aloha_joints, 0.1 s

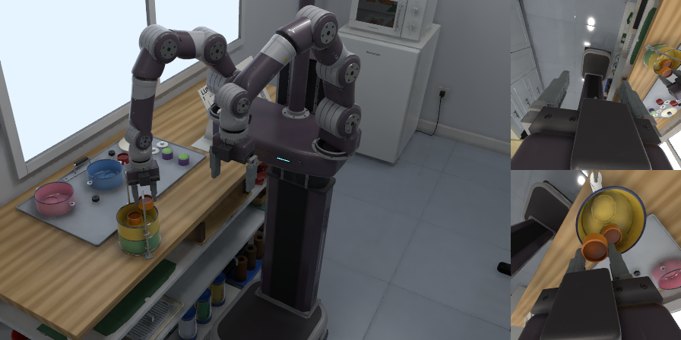R joints 18 30 34 105 -1 12 -68, 369 -290 151, -1 0 -100, 78 -63 -1, 44. L joints -21 10 16 98 0 55 21, 410 58 387, 0 0 -100, 0 -100 0, 94. Torso joints 882. Base. Camera 1352 652 1174, -72 -41 -56, -51 86 4
[-0.360, 0.178, 0.287, 1.715, -0.002, 0.962, 0.361, 1.00, 0.314, 0.515, 0.590, 1.829, -0.016, 0.215, -1.190, 0.47, 0.882, 0.000, 0.000, 0.000]

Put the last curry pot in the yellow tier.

[-0.360, 0.177, 0.287, 1.716, -0.001, 0.962, 0.360, 1.00, 0.285, 0.530, 0.579, 1.805, 0.008, 0.231, -1.234, 0.40, 0.882, 0.000, 0.000, 0.000]
